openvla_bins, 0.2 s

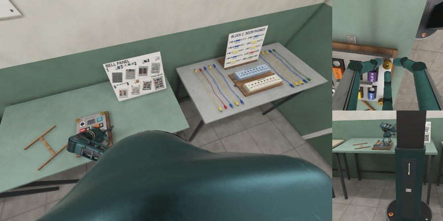R -404 201 788, 1 48 88, -5 88 -48, 31, tips 0 -24 152, 21 12 152, -20 12 152. Base. Head -17 62. Camera 1707, 0 -47 -88

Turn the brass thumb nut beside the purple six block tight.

128 129 129 128 88 53 54 128 128 128 128 128 128 128 128 128 128 128 128 128 128
